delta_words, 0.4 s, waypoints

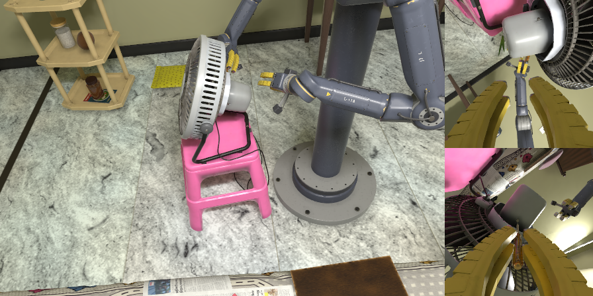R -61 921 1277, 2 1 -100, 77 -63 0, 9. L 92 804 1033, -45 47 76, -82 -55 -15, 35. Camera 1589, -7 74 66, 100 10 0

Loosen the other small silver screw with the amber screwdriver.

R right 4 down 2 near 3 tipright 5 close 9 L right 0 tipleft 1 close 1
